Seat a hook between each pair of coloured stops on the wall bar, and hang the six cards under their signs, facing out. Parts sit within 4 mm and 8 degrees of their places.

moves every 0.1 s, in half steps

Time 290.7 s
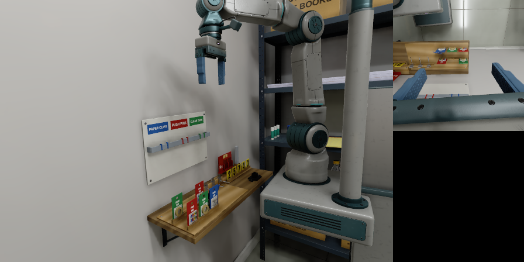C509 R514490421500600500444500417110e597445447

hold
R500502500
R500508500e500508500
R500516500e500518500
R500526500e500528500
R500534500e500536500
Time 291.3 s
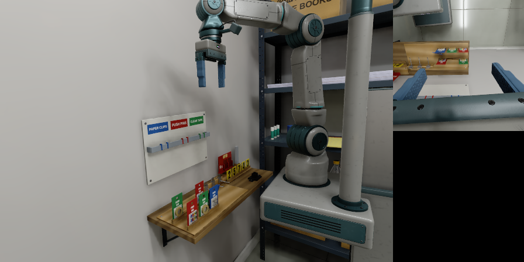C509 R514493421500600500444500417110e597449447

R500542500e500542500
R501548502e503544501
R501554502e503544501
R500552500e503544501
R500546500e500544500
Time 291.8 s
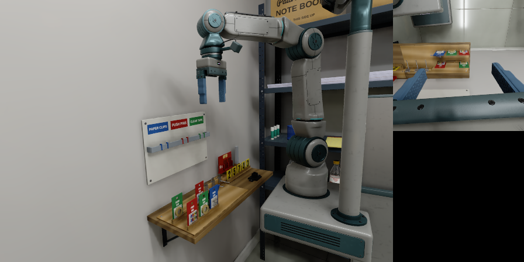C509 R514506421500600500444500417110e597460447

R500542500e500544500
R500542500e500544500
R500544500e500544500
R500544500e500544500
R500544500e500544500
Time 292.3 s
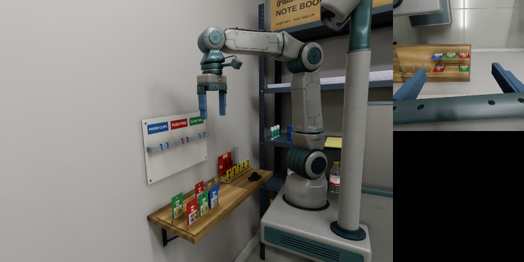C509 R514517421500600500444500417110e597471447

R500542500e500544500
R500544500e500544500
R500544500e500544500
R501542502e500544500
R501542502e500544500
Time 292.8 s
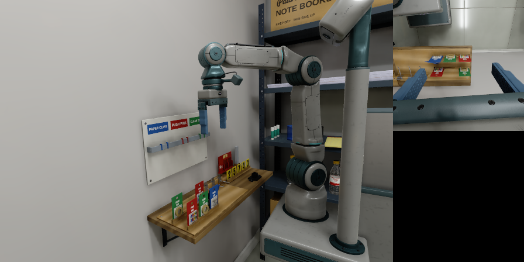C509 R514529421500600500444500417110e597482447

R500542500e500544500
R500542500e500544500
R500544500e500544500
R500546500e500544500
R500542500e500544500
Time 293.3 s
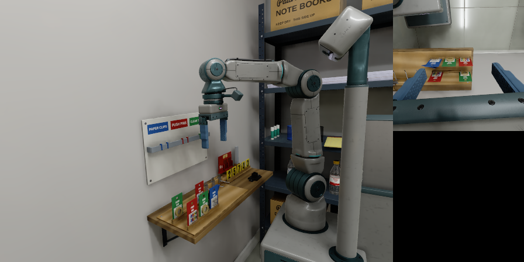C509 R514540421500600500444500417110e597493447

R500542500e500544500
R500544500e500544500
R500544500e500544500
R500544500e500544500
R501542502e500544500
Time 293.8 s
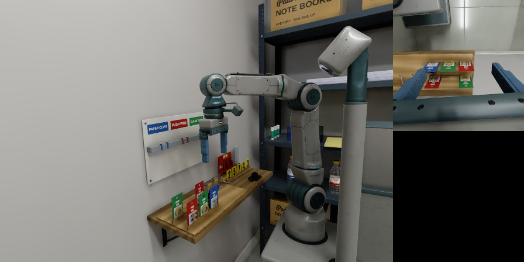C509 R514551421500600500444500417110e597505447

R500544500e500544500
R500542500e500544500
R500544500e500544500
R500538500e500544500
R500532500e497544499
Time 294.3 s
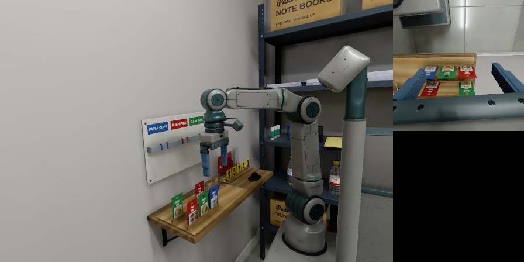C509 R514562421500600500444500417110e597516447

R500522500e497534499
R501514502e500518500
hold
hold
hold
hold
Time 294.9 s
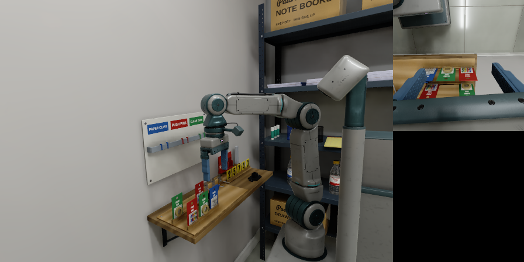C509 R514565421500600500444500417110e597520447

R508514542504500507491
R514526584509502511482
R520530611511504515500
R518530607511502515491
R518530607511502515500
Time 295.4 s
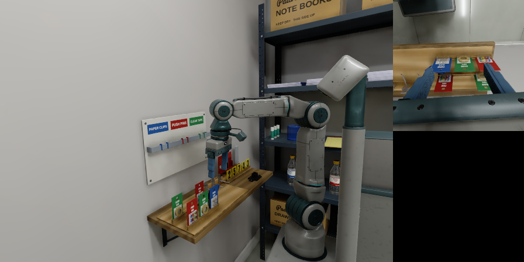C509 R517571440491599506443500418083e609520450

R518530607511502515491
R517530606513502514500
R518530607513502514491
R518530607511504515500e546510512
R518530607511504515491
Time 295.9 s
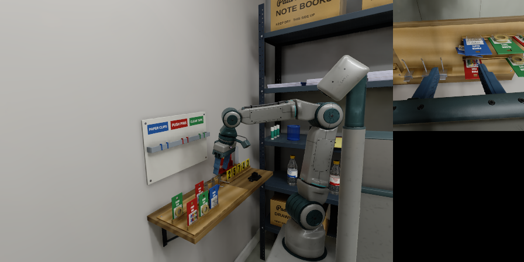C509 R522578467479597515441500419065e622522453

R518530607511502515500
R518530607513502514491
R518530607514502515500
R518528607512502516491
R520528606511502515500
